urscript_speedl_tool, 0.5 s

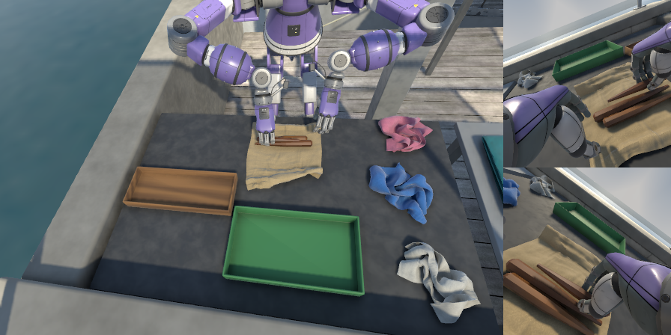R -11 792 615, 4 100 -2, -3 -2 -100, 15, tips 15 33 124, 21 63 125, 4 63 125, -12 62 122. L 162 776 660, -24 97 1, 5 0 100, 49, tips 15 -16 125, 21 -79 126, 4 -80 126, -13 -80 122. Base. Camera 1647, -9 85 52, 99 11 0

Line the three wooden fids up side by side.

speedl(in_tool([0.069, -0.025, 0.018, -0.06, -0.01, 0.02]), a=5) # right
rq_move(254) # right
set_thumb([0.000, 0.000, 0.000]) # right
set_index([0.000, 0.000, 0.000]) # right
set_middle([0.000, 0.000, 0.000]) # right
set_ring([0.000, 0.000, 0.000]) # right
speedl(in_tool([-0.023, 0.064, 0.020, 0.00, -0.17, 0.00]), a=5) # left
rq_move(146) # left
set_thumb([0.000, -0.006, -0.002]) # left
set_index([0.000, 0.006, -0.001]) # left
set_middle([0.000, 0.007, -0.001]) # left
set_ring([0.000, 0.005, 0.000]) # left
set_base([0.000, 0.000, 0.000])
